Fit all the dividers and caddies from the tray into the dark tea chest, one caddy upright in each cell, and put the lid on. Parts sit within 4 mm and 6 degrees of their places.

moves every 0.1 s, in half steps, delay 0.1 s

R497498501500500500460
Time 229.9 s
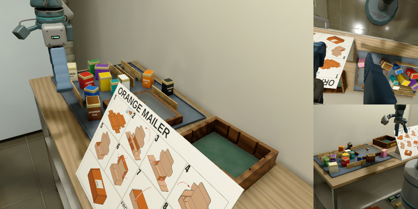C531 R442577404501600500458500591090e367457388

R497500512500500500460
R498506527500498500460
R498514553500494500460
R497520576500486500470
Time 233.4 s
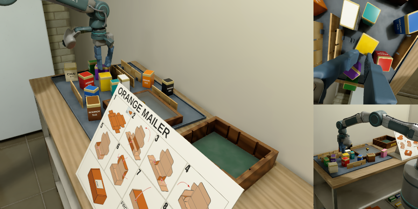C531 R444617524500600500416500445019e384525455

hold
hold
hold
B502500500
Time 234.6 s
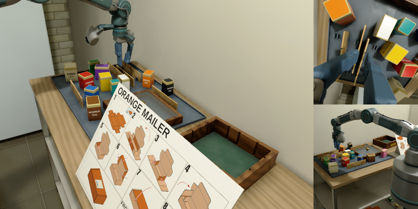C531 R467617539500600500416500445019e405525468

B543507500
B532505500
B518502500
hold
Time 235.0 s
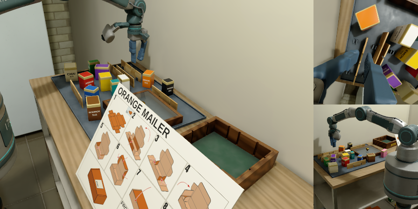C531 R481617548500600500416500445019e420524478

hold
hold
hold
hold
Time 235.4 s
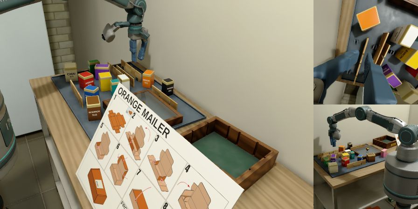C531 R481617548500600500416500445019e421525479

hold
hold
R496514494
R497532492
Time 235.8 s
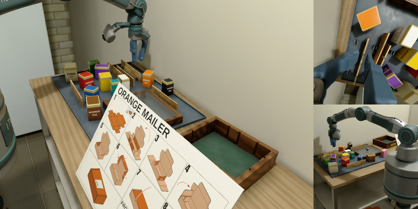C531 R481617548500600500416500445019e421525479

R497548492
R498550495
R497554497
R497550497
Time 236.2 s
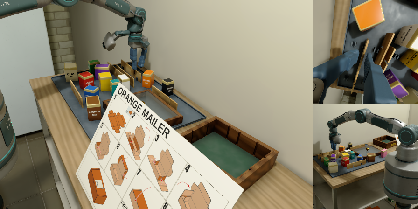C531 R481627548500600500416500445019e422529480

R501540498
R503528499
R503514499
hold
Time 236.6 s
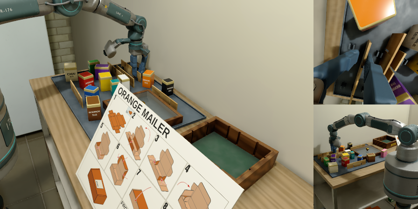C531 R481635548500600500416500445019e423537480

hold
R497496497500500500480
hold
hold
hold
